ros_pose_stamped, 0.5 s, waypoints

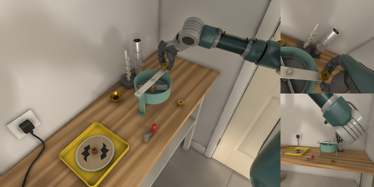R 529 -293 154, -1 -1 -100, 97 -26 0, 28, tips 16 27 124, 24 70 126, 7 69 125, -10 42 56, -22 41 51. Base. Camera 122 220 640, 53 -46 -71, -69 -73 -4
pose: {position: {x: 0.5290, y: -0.2931, z: 0.1537}, orientation: {x: 0.792, y: 0.610, z: -0.006, w: 0.003}}
gripper: {position: 0.0277}
thumb: {thumb_x: 0.0155, thumb_y: 0.0269, thumb_z: 0.1242}
index: {index_x: 0.0237, index_y: 0.0701, index_z: 0.1256}
middle: {middle_x: 0.0068, middle_y: 0.0691, middle_z: 0.1248}
ring: {ring_x: -0.0099, ring_y: 0.0424, ring_z: 0.0561}
little: {little_x: -0.0218, little_y: 0.0414, little_z: 0.0510}
base: {forward: 0.0000, left: 0.0000, turn_left: 0.000}

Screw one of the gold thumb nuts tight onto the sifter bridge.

pose: {position: {x: 0.5323, y: -0.2911, z: 0.1549}, orientation: {x: 0.429, y: 0.903, z: -0.001, w: 0.005}}
gripper: {position: 0.0269}
thumb: {thumb_x: 0.0154, thumb_y: 0.0271, thumb_z: 0.1242}
index: {index_x: 0.0237, index_y: 0.0687, index_z: 0.1254}
middle: {middle_x: 0.0068, middle_y: 0.0694, middle_z: 0.1248}
ring: {ring_x: -0.0100, ring_y: 0.0426, ring_z: 0.0560}
little: {little_x: -0.0210, little_y: 0.0406, little_z: 0.0518}
base: {forward: 0.0008, left: -0.0002, turn_left: 0.001}
